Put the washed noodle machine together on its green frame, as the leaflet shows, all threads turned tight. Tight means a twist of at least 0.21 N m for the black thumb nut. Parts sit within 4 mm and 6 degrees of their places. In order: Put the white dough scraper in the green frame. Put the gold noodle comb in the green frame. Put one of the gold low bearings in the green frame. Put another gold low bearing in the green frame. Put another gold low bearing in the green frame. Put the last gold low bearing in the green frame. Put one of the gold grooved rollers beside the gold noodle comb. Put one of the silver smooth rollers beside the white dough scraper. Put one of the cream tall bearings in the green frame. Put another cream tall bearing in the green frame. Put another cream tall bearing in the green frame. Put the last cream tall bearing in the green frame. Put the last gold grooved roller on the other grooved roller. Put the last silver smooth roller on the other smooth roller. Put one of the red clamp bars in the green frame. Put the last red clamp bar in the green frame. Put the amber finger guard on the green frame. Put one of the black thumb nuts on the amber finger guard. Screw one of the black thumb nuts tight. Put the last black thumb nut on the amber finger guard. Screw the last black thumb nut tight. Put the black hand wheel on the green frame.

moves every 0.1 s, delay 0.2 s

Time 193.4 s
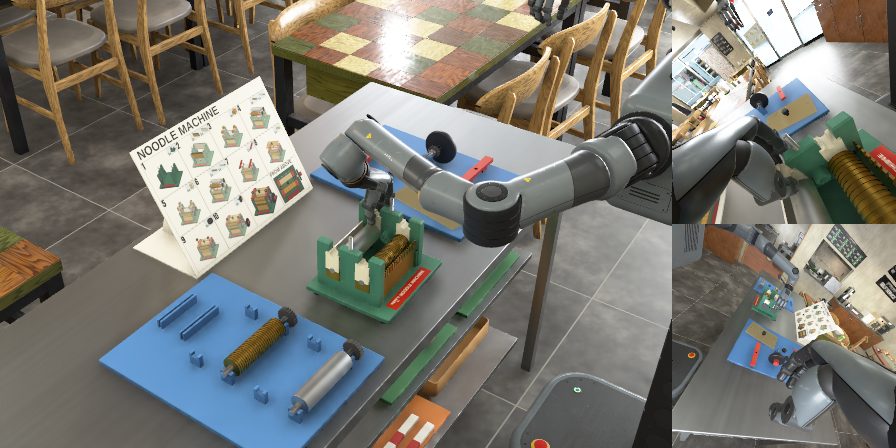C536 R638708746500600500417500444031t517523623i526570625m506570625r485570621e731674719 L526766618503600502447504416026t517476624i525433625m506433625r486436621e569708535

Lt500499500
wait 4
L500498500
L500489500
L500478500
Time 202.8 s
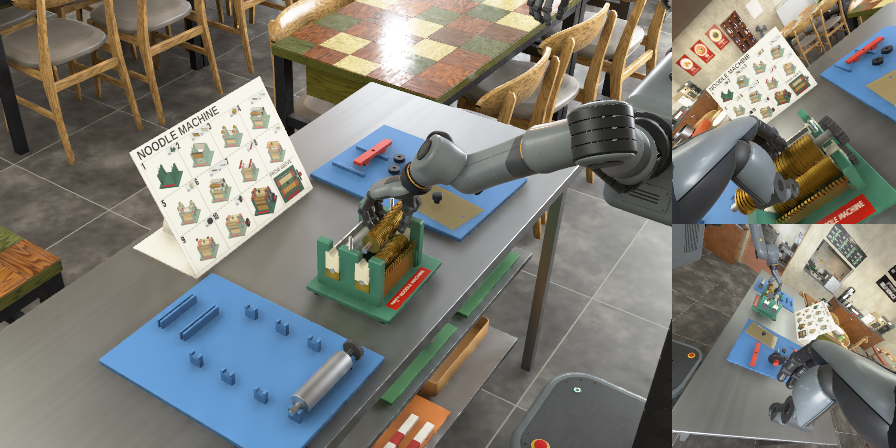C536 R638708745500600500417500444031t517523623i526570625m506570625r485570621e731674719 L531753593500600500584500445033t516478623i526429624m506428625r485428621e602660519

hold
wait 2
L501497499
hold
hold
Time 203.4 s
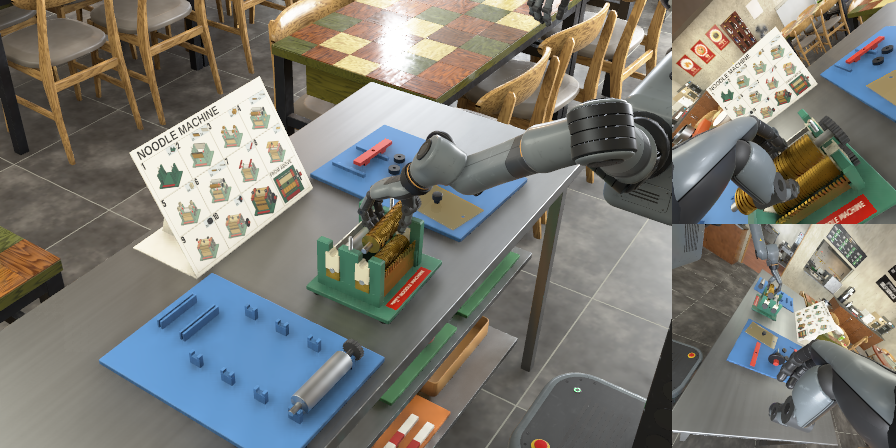C536 R638708745500600500417500444031t517523623i526570625m506570625r485570621e731674719 L531753593499600500584501445033t516478623i526429624m506428625r485428621e602660519

hold
L501500502498501502500
L501503503496502503500
L501507502496502502500
L500509501497501502500
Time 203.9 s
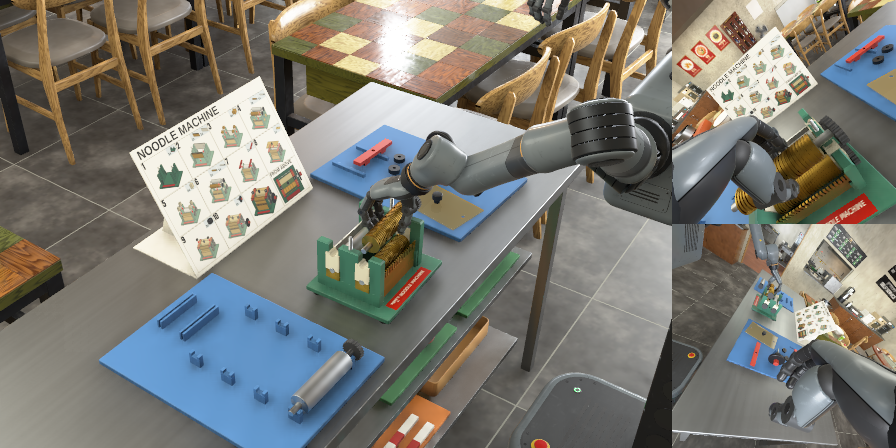C536 R638708745500600500417500444031t517523623i526570625m506570625r485570621e731674719 L531754593498600499583501445033t516478623i526429624m506428625r485428621e602660519

L501507500
L501504500
L502501501
hold
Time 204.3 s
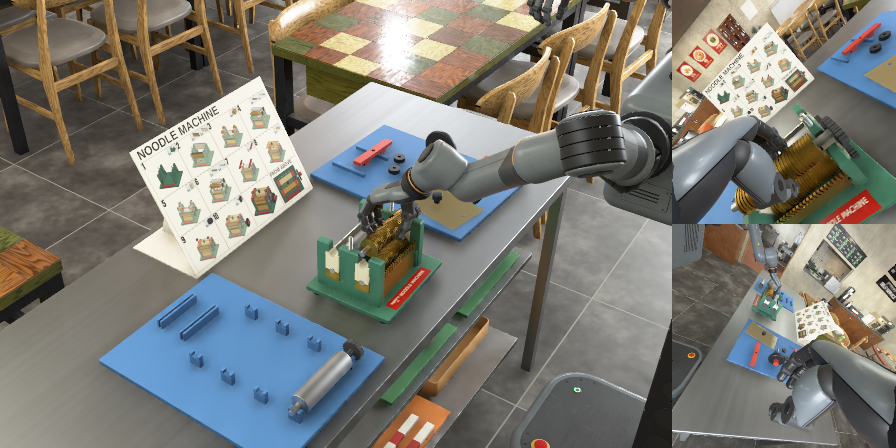C536 R638708746500600500417500444031t517523623i526570625m506570625r485570621e731674719 L530758593496600495582501443033t516478623i526429624m506428625r485428621e599664518

L502498502
L502498502501500499500
L501500500502500499500
L501501499502500499500
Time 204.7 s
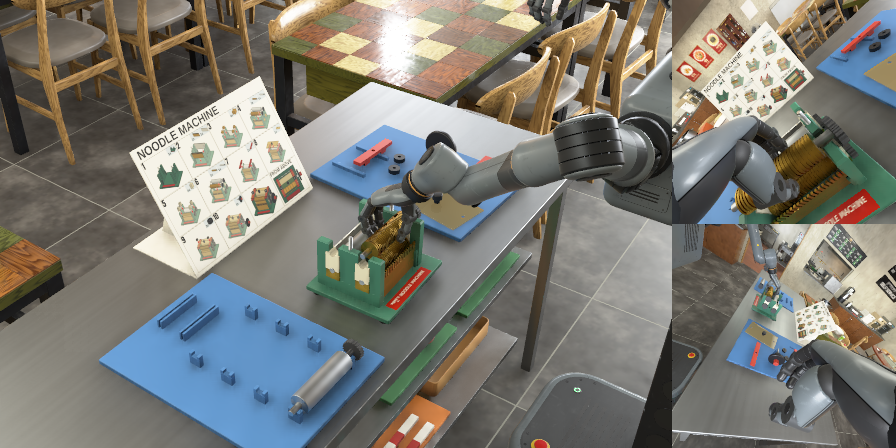C536 R638708746500600500417500444031t517523623i526570625m506570625r485570621e731674719 L531759594496600495582501443033t516478623i526429624m506428625r485428621e598666518

L501503499502500499500
L501504500502500499500t504469490i499516496m500509498r500506498
L500505500
L501505500
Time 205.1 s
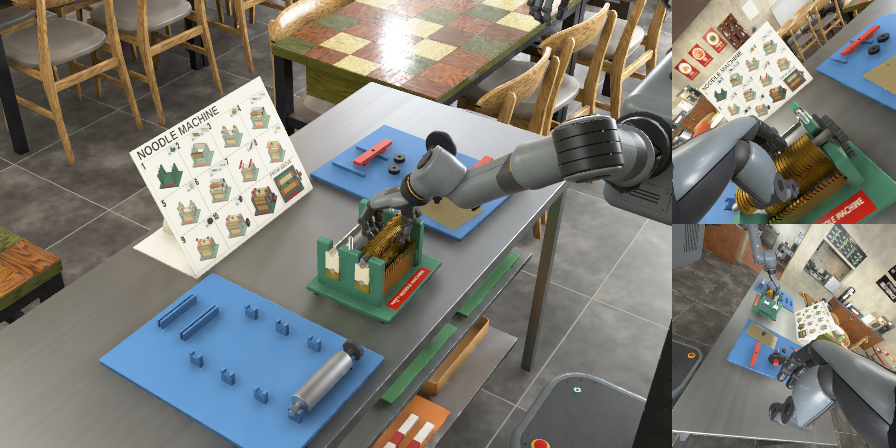C536 R638708745500600500417500444031t517523623i526570625m506570625r485570621e731674719 L531761594498600498582501443033t516478623i526429624m506428625r485428621e598666518

L501503500500500500500
L501502500500500499500
hold
hold
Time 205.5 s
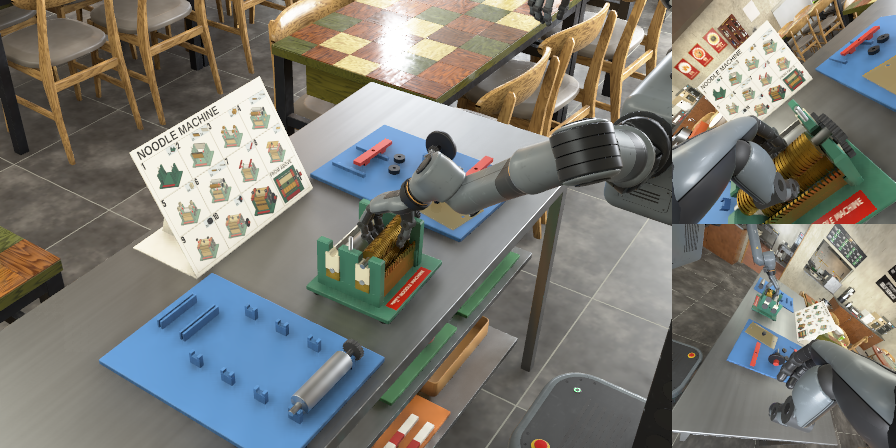C536 R638708745500600500417500444031t517523623i526570625m506570625r485570621e731674719 L531762593498600500582501443032t517478623i526429624m506429625r485428621e597667517

L501493500499500500500
L501485500498500501500
L500482501497499503500
L501484501496499503500r500504499
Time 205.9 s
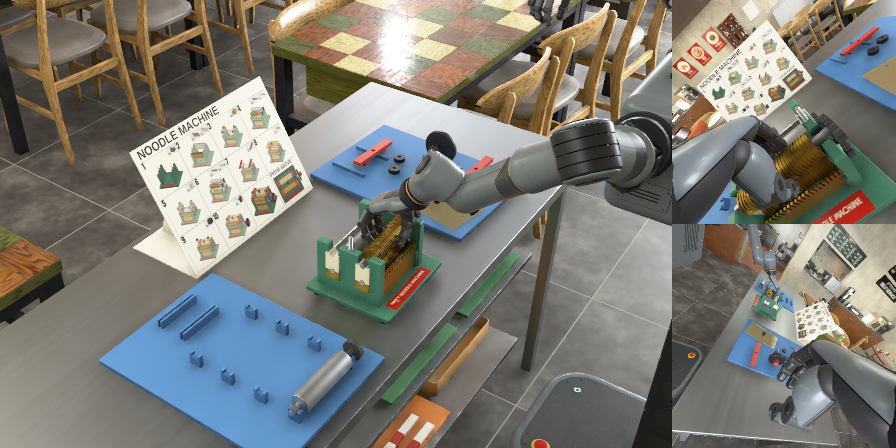C536 R638708745500600500417500444031t517523623i526570625m506570625r485570621e731674719 L531762593499600499582500443033t517478623i526429624m506428625r485428621e597667518

L501490500497499502500
hold
hold
hold
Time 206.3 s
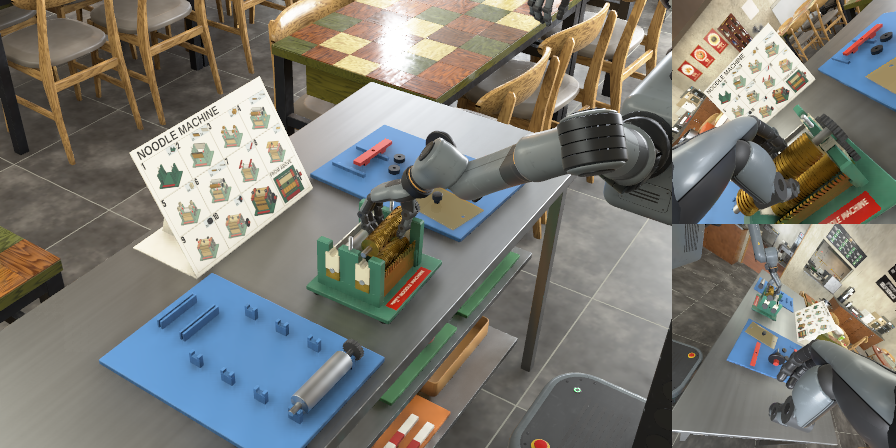C536 R638708746500600500417500444031t517523623i526570625m506570625r485570621e731674719 L531757594496600495583501444033t517478623i526429624m506429625r485428621e599664519

hold
L502499501497501502500
L501502501494502504500
L501503501495502504500
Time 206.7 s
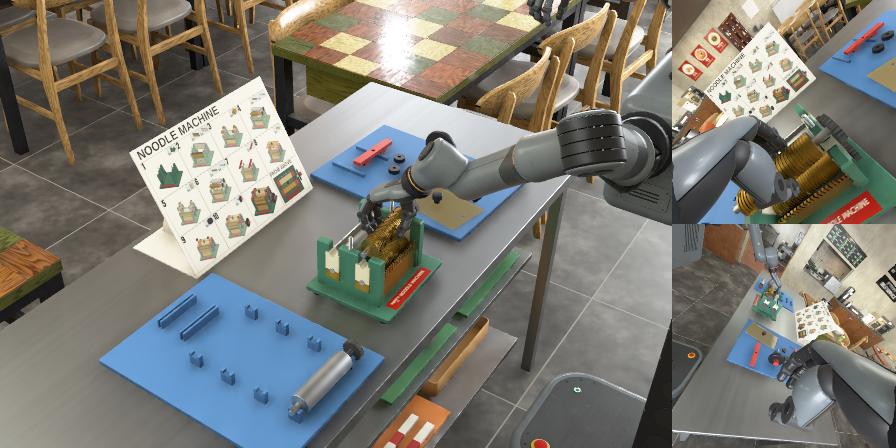C536 R638708745500600500417500444031t517523623i526570625m506570625r485570621e731674719 L530757593496600495583501444033t517478623i526429624m506428625r485428621e599664518

L501502501
L501503501
L501502500
L502500501
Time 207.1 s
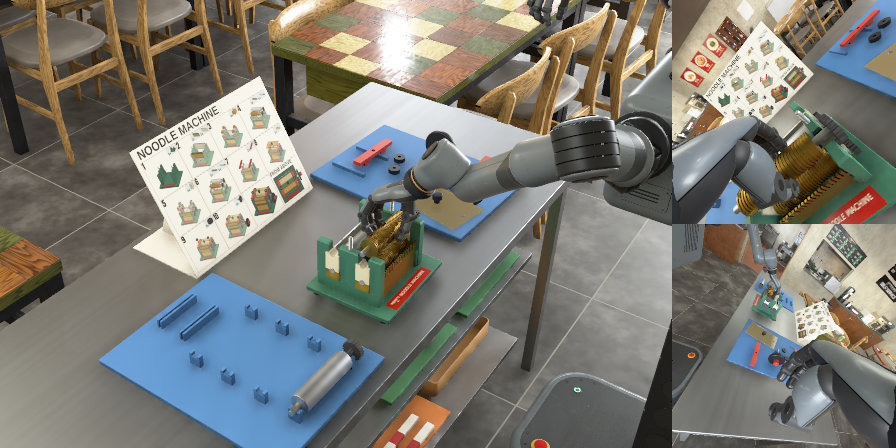C536 R638708745500600500417500444031t517523623i526570625m506570625r485570621e731674719 L530759594491599489582501442033t517478623i526429624m506428625r485428621e597666518

Lt502469490i499516496m500510497r500504499
L502499501501500499500
L501501500502500499500
L501502500502500499500
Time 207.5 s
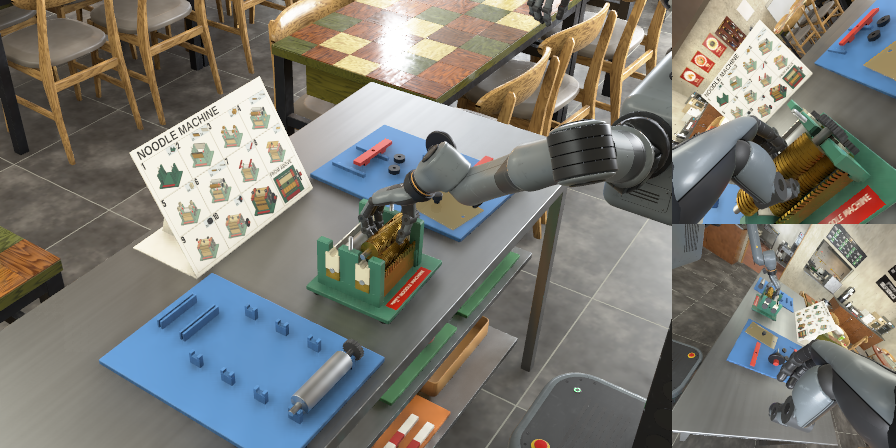C536 R638708745500600500417500444031t517523623i526570625m506570625r485570621e731674719 L530760594491599489582501442033t517478623i526429625m506429625r485428621e596668518

L500503499502500498500
L500504499503500498500
L500504499
L501501500501500500500
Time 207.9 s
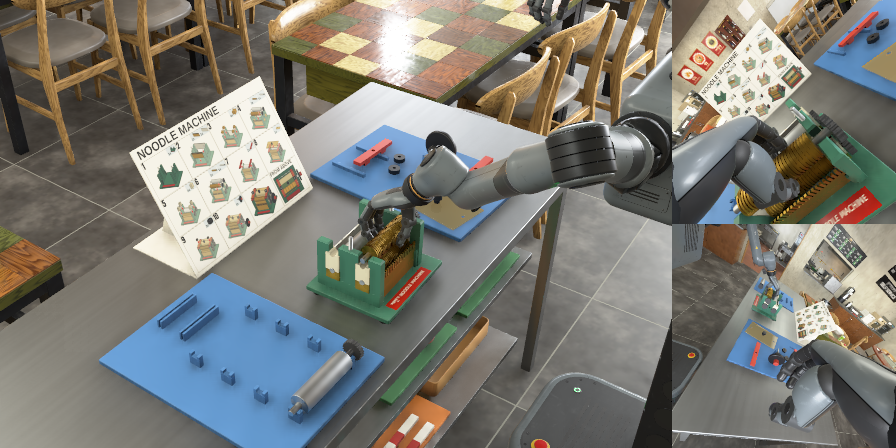C536 R638708745500600500417500444031t517523623i526570625m506570625r485570621e731674719 L530763594494599492582501442033t517478623i526429625m506428625r485428621e596669518

L501498500
hold
hold
L501500500t500484496i500508498m500505498r500502500
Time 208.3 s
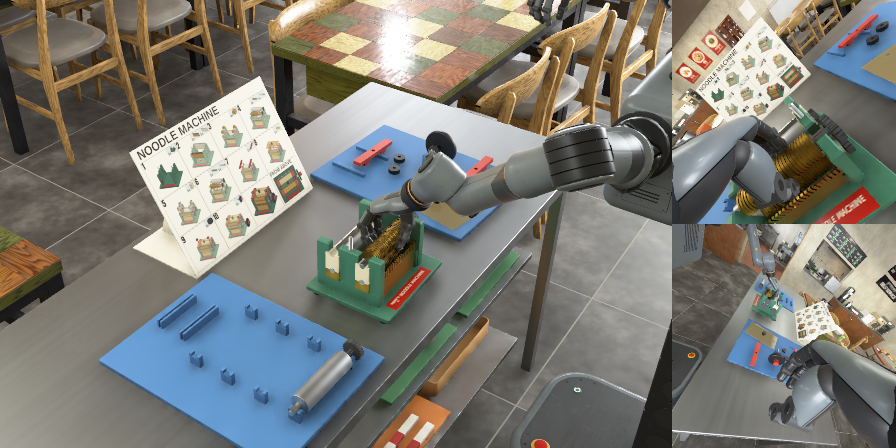C536 R638708745500600500417500444031t517523623i526570625m506570625r485570621e731674719 L530764594495600494582501442033t517478623i526429625m506428625r485428621e595670517

Lt500499500i500501500m500501500r500501500
L501499500t500501500i500499500m500499500r500499500
Lt500501500i500498500m500498500r500498500
Lt500501500i500498500m500498500r500497500
Lt500502500i500497500m500497500r500497500
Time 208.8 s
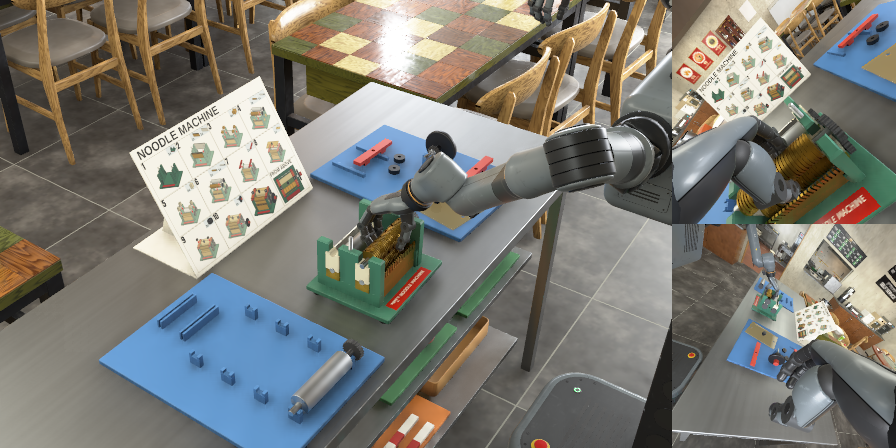C536 R638708745500600500417500444031t517523623i526570625m506570625r485570621e731674719 L530764594494600494582501442036t517480624i526427625m506427625r485428621e595670517

Lt500508500i501493500m500494500r499493500
Lt500506500m500495499r500495500
Lt500504500i500497500r500497500
Li500501500
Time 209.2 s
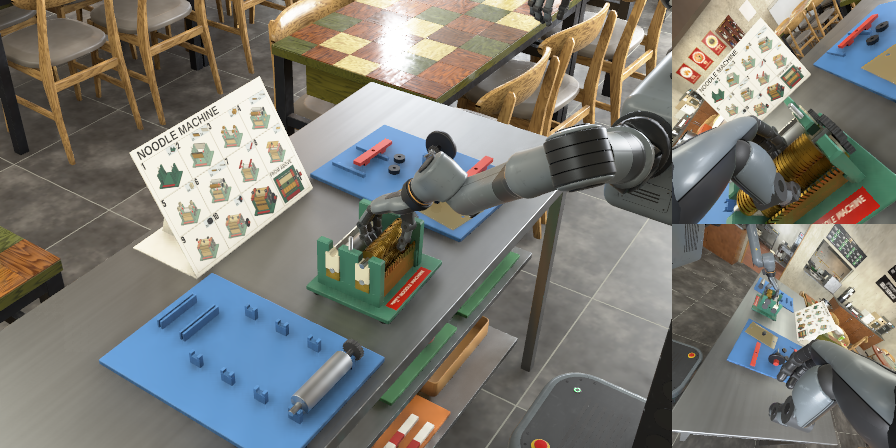C536 R638708745500600500417500444031t517523623i526570625m506570625r485570621e731674719 L530764594494600494582501442042t517483624i526423625m506424625r485423621e595670517

L500494500t500499500
L501485500i500501500
L501478500
L501475500
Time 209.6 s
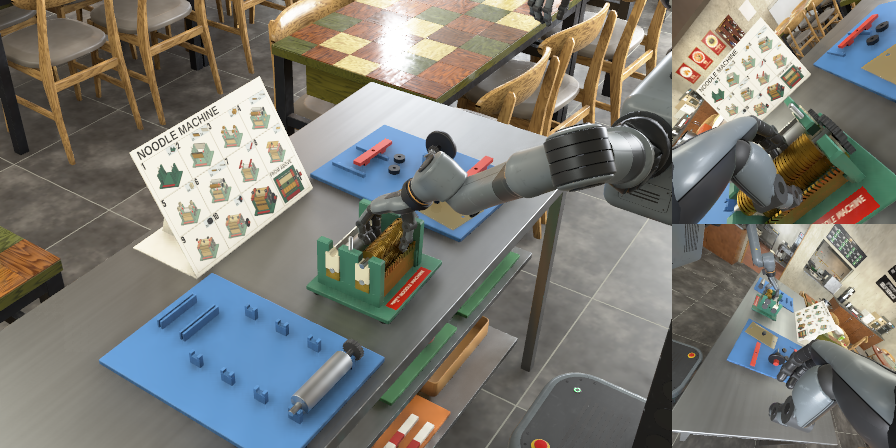C536 R638708745500600500417500444031t517523623i526570625m506570625r485570621e731674719 L530763594494600494582501442049t517486624i526421625m506420624r484420621e595669517

L500471500
L499466500
L500467500
L501473500
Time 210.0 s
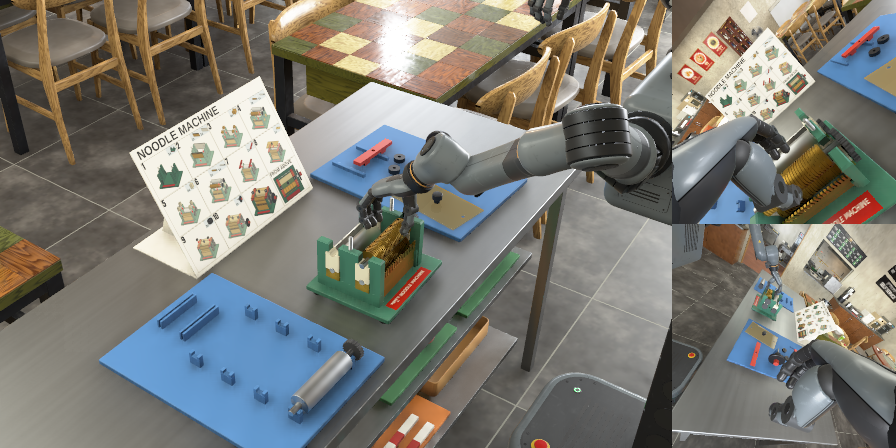C536 R638708746500600500417500444031t517523623i526570625m506570625r485570621e731674719 L531752594494600494582501442048t517485624i526421625m506420624r484420621e601661520

L500483500e509495501
hold
hold
hold
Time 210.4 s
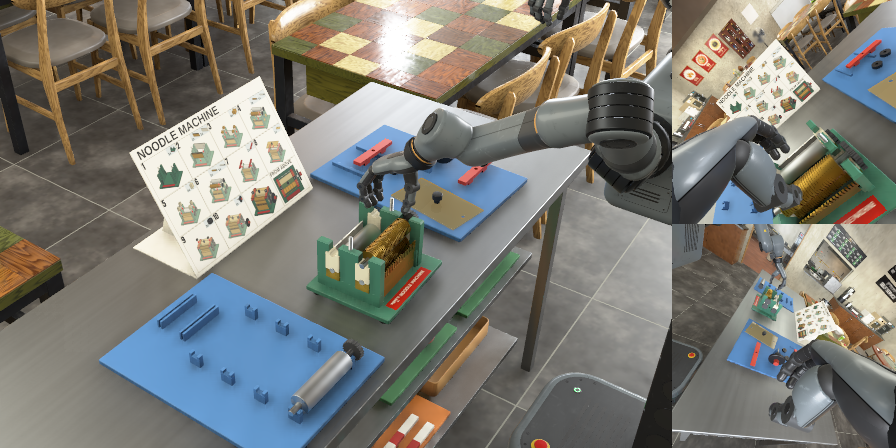C536 R638708746500600500417500444031t517523623i526570625m506570625r485570621e731674719 L531741594494600494582501442048t517485624i526421625m506420624r484420621e608654522

hold
hold
L501499500
R500502500
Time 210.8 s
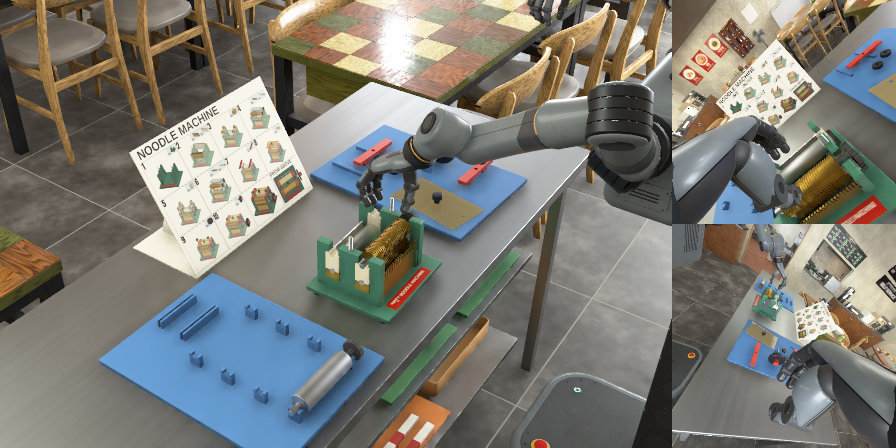C536 R638708745500600500417500444031t517523623i526570625m506570625r485570621e731674719 L530741594495600494582501442048t517485624i526421625m506420624r484420621e608654522

R500506500e500507500 Le504504501
R500511500e500512500 Le506508501
R500514500e500515500 L500499500e508511500
R500516500e500517500 L499498500e508514500
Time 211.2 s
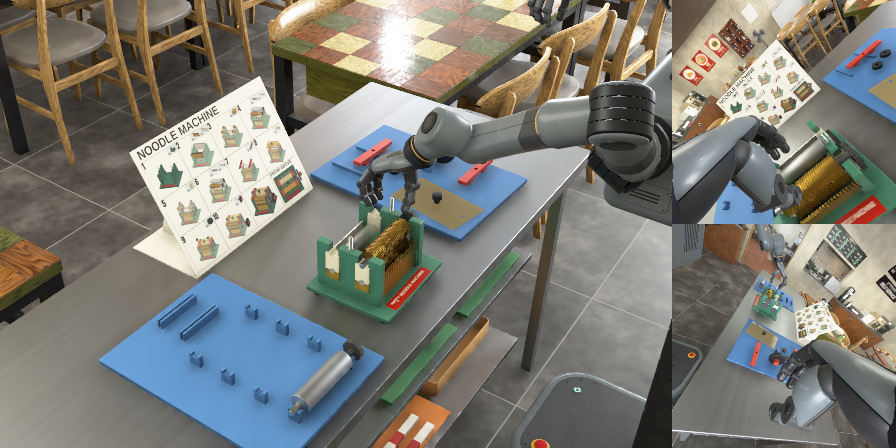C536 R638709745500600500417500444031t517523623i526570625m506570625r485570621e731675719 L531741594495600494582501442048t517485624i526421625m506420624r484420621e609655522

R500517500e500518500 Le508517499
R500517500e500518500 Le507518498
R500516500e500517500 Le506517498
R500515500e500516500 L500500500e504516498
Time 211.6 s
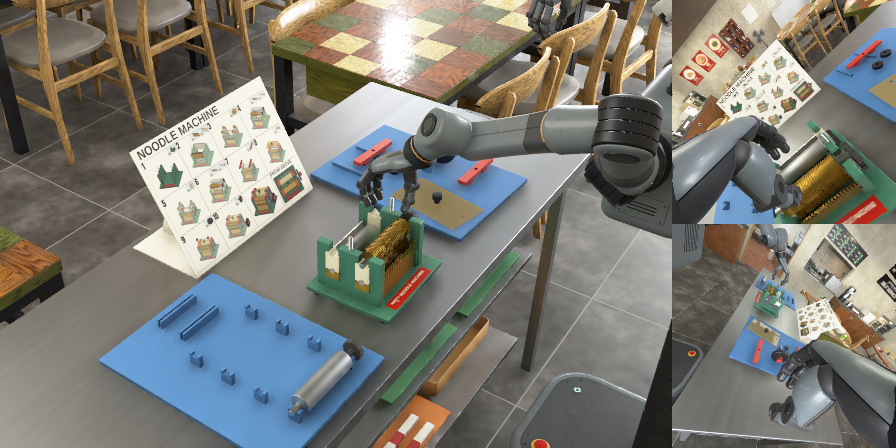C536 R638717746500600500417500444031t517523623i526570625m506570625r485570621e731682719 L531740594494600494582501442048t517485624i526421625m506420624r484420621e612661522

R500513500e500513500 Le503513498
R500509500e500509500
R500504500
L500501500
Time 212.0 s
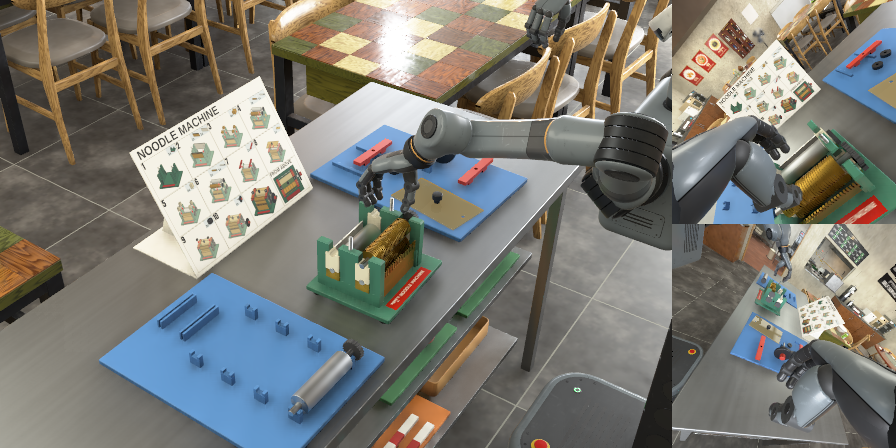C536 R638723746500600500417500444031t517523623i526570625m506570625r485570621e731689719 L531740594494600494582501442048t517485624i526421625m506420624r484420621e615668521

hold
hold
hold
L500487500t500501500i500499500r500499500e500508493
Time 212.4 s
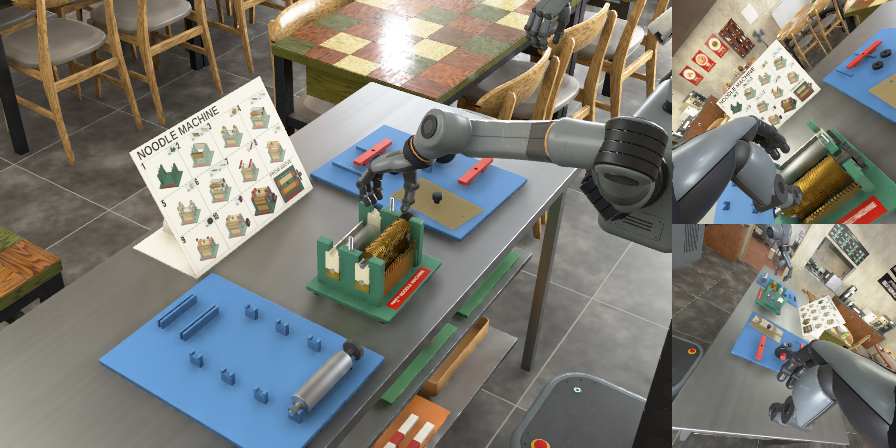C536 R638724746500600500417500444031t517523623i526570625m506570625r485570621e731690719 L531740594494600494582501442048t517485624i526421625m506420624r484420621e615669521

L499473498e502511489
L495470486e506510489
L490476474e507510489
L485491463501500499500e508508491
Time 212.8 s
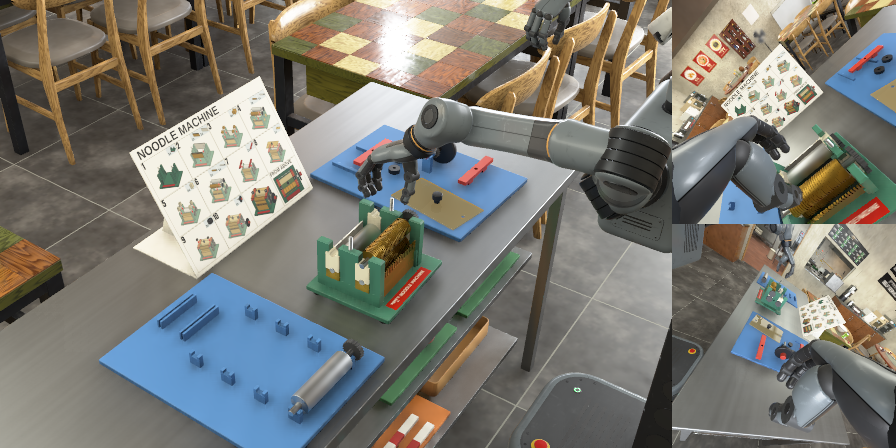C536 R638724746500600500417500444031t517523623i526570625m506570625r485570621e731690719 L530733593494600494582501442049t517486624i527421625m506420624r484420621e615671518

R500500499 L482507457
L481515455501500499500
L481515454
L481515454501500499500
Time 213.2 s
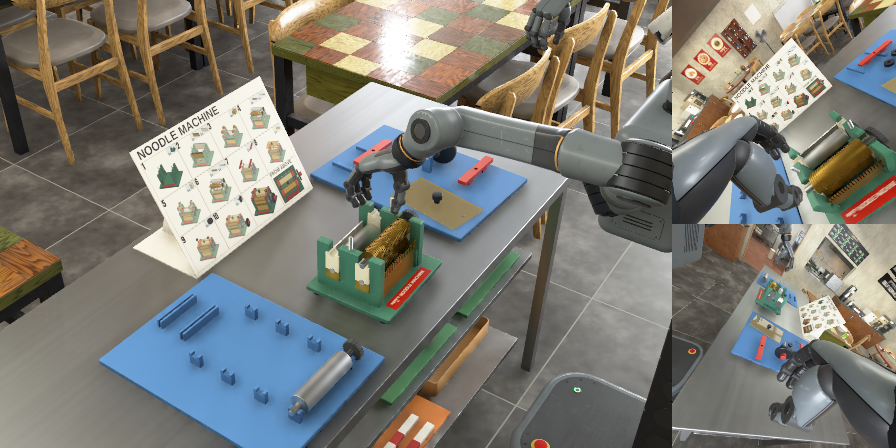C536 R638724745500600500417500444031t517523623i526570625m506570625r485570621e731690719 L523731576496600496582501442049t517486624i527420625m506420624r484420621e619674514

L481515454
L481515454500500499500
L482515454500499499500
L482515455501499499500
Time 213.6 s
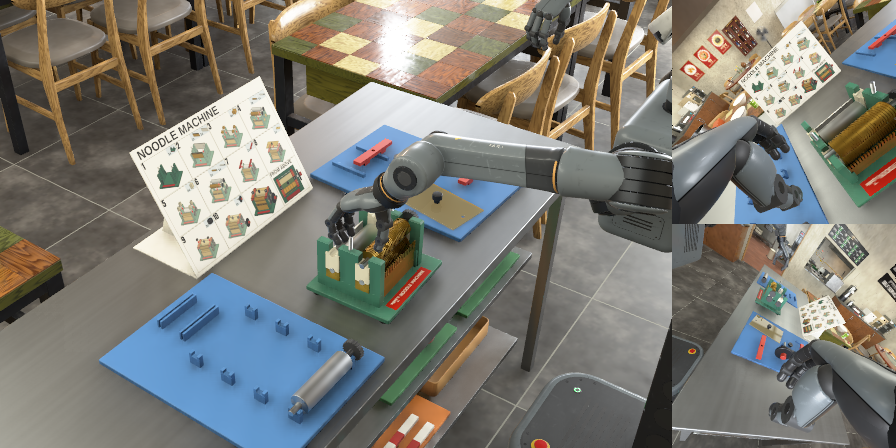C536 R638724745500600500417500444031t517523623i526570625m506570625r485570621e731690719 L515738556497600497581501442049t517486624i527420625m506420624r484420621e619677512

L482515455
L481515455
L482516455500500499500
L483521458501500499500
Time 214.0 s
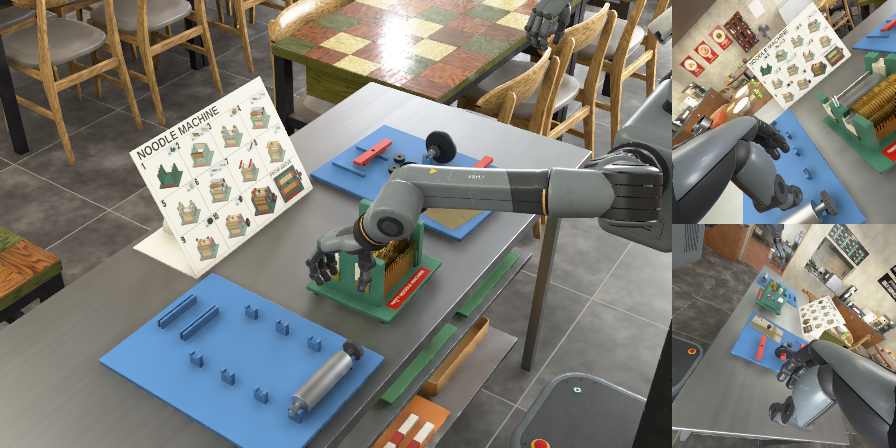C536 R638724745500600500417500444031t517523623i526570625m506570625r485570621e731690719 L507745536499600499582500442049t517486624i527420625m506420624r484420621e614682511

L485528463
L490535474500500500500
L494539486
L498533494
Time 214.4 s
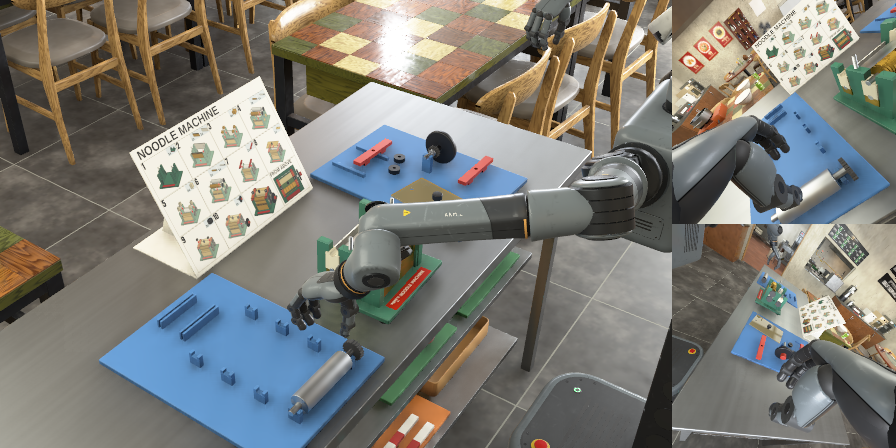C536 R638724745500600500417500444031t517523623i526570625m506570625r485570621e731690719 L500756518500600500582500442049t517486624i527420625m506420624r484420621e605688511

L500523498
L501511500
L501503500
hold
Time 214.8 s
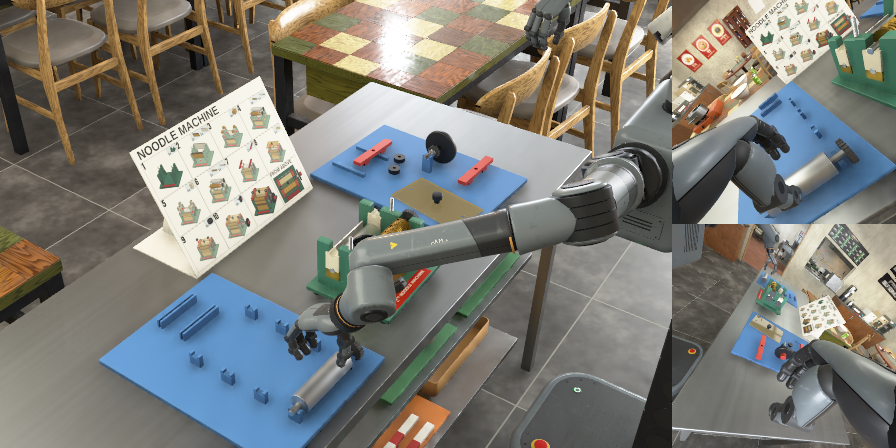C536 R638724745500600500417500444031t517523623i526570625m506570625r485570621e731690719 L499769516500600500581500442049t517486624i527420625m506420624r484420621e599691512

L500500500
L500502500
L500511500
L499520500
L499525500
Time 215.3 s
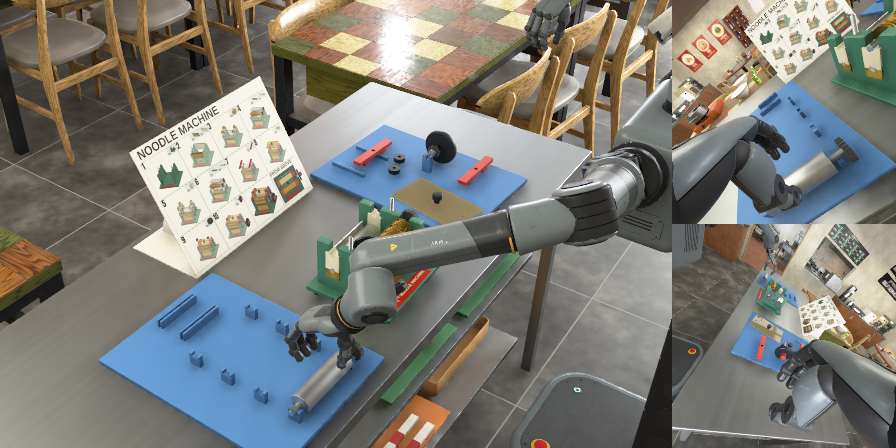C536 R638724745500600500417500444031t517523623i526570625m506570625r485570621e731690719 L499769516500600500582500442049t517486624i527420625m506420624r484420621e599691512

L499526499
L500522500
L501515500
L500508500500500500500
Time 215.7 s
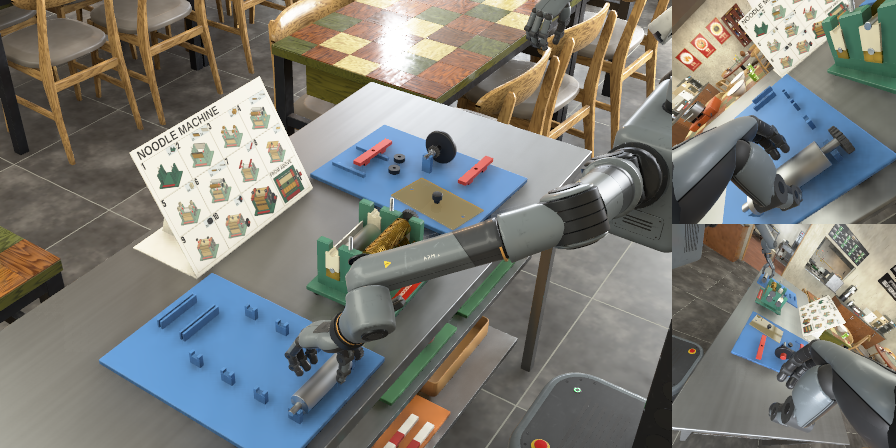C536 R638724745500600500417500444031t517523623i526570625m506570625r485570621e731690719 L498779516500600500582500442049t517486624i527420625m506420624r484420621e595693513

L500502500
hold
Lt500497500i500503500m500503500r500503500
Lt500491500i499508500m500508500r501508500
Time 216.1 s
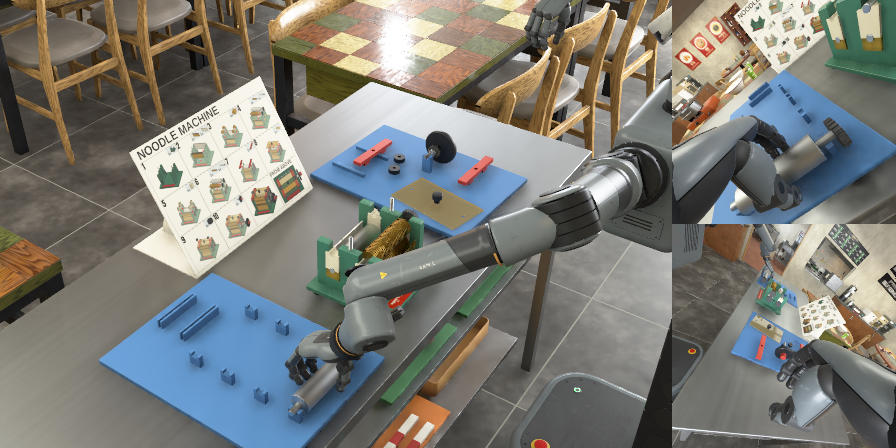C536 R638724745500600500417500444031t517523623i526570625m506570625r485570621e731690719 L498784516500600500581500442049t517486624i527420625m506420624r484420621e593695514

Lt500488500i499512500m500512500r501512500
Lt500492500i499508500m500507500r501508500
Lt501493498i500503499m500500499r500502500
Lt502480495i499507498m500502498r500503499
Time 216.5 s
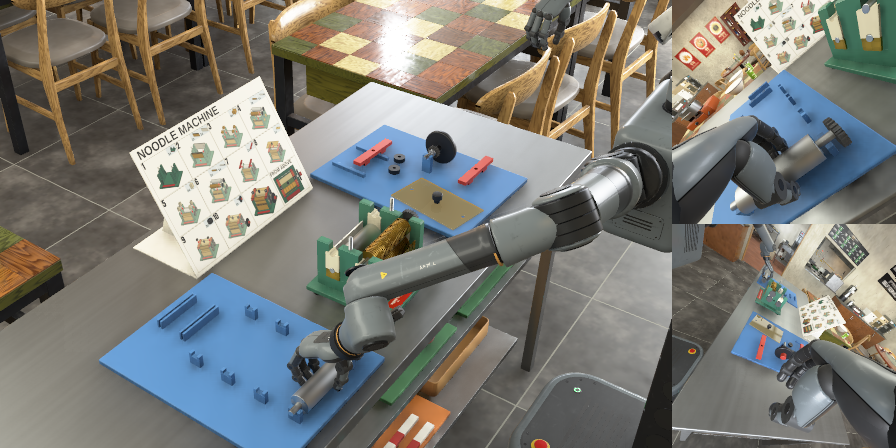C536 R638724745500600500417500444031t517523623i526570625m506570625r485570621e731690719 L498784516500600500581500442035t517480624i526428625m506428625r485428621e593695514

Lt503469490i499514496m500506497r500505499
Lt503471491m500507498r500505499
L500498500t503470490i499517495m500510497
L499490500m500510498
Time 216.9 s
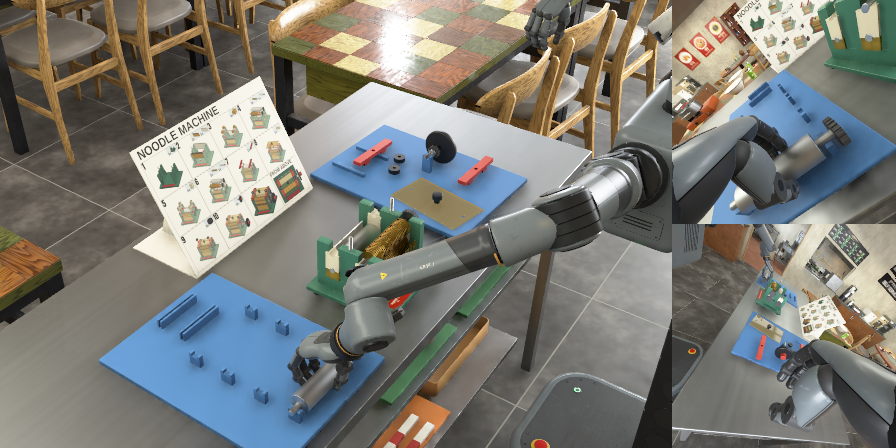C536 R638724745500600500417500444031t517523623i526570625m506570625r485570621e731690719 L499784516500600500581500442033t517478623i526428625m506428624r485427621e593695514

L499479501
L500467501
L501457500
L501449500
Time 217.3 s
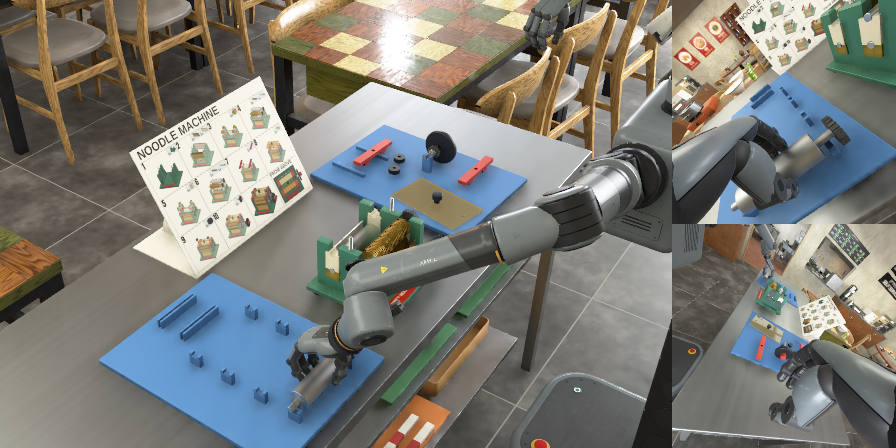C536 R638724745500600500417500444031t517523623i526570625m506570625r485570621e731690719 L498779516501600500581500442033t517478623i526429624m506428625r485427621e595694513

L501444501
L501443503
L502445509
L505456524
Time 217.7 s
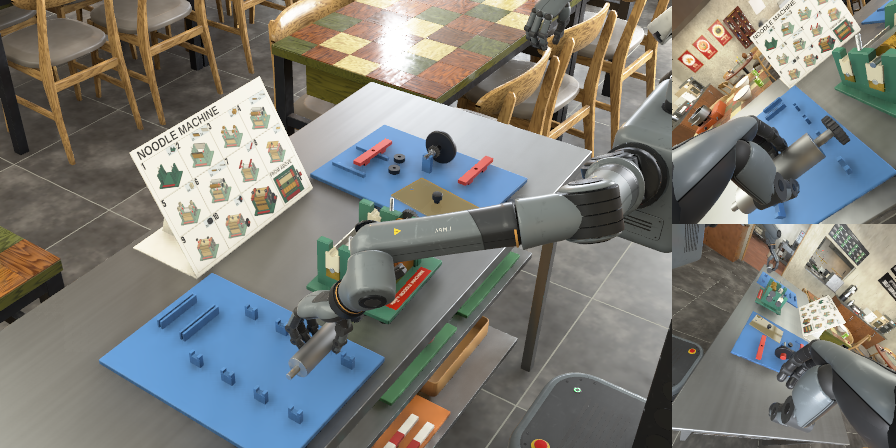C536 R638724745500600500417500444031t517523623i526570625m506570625r485570621e731690719 L498758516500600500582500442033t517478623i526429624m506428625r485428621e601689512

L508469541
L510480551
L511486553500499500500
L511488553
